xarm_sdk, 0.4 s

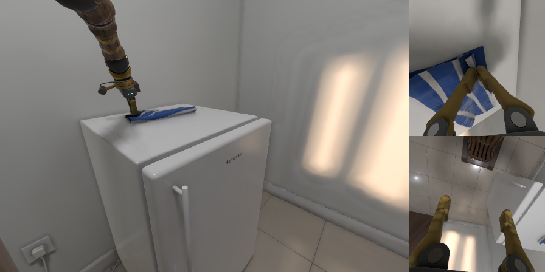R 364 21 1110, 0 0 -100, 0 100 0, 100. L 455 770 877, 27 30 -92, 12 93 34, 2. Camera 155 64 1023, 67 65 -35, 69 -72 -1
right.set_servo_cartesian([364.3, 20.8, 1109.5, -179.8, -0.1, -180.0])
right.set_gripper_position(850)
left.set_servo_cartesian([454.5, 769.9, 877.4, 159.8, 12.7, 168.3])
left.set_gripper_position(14)

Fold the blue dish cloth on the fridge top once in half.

right.set_servo_cartesian([364.2, 20.8, 1109.5, -179.9, 0.0, -179.9])
left.set_servo_cartesian([454.5, 770.0, 877.5, 159.9, 12.6, 168.3])
left.set_gripper_position(116)
